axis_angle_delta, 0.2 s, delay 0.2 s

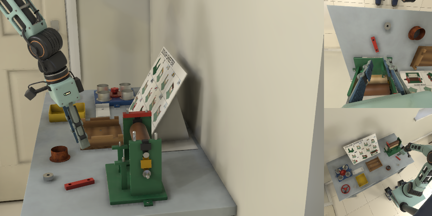R 448 -166 146, 25 7 -96, -29 96 -1, 38. Base. Camera 477 -1395 658, 15 93 -33, 99 -16 -1

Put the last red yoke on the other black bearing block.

position: -1.9 -0.8 -7.3; rotation: -0.13 0.10 0.99 2.0
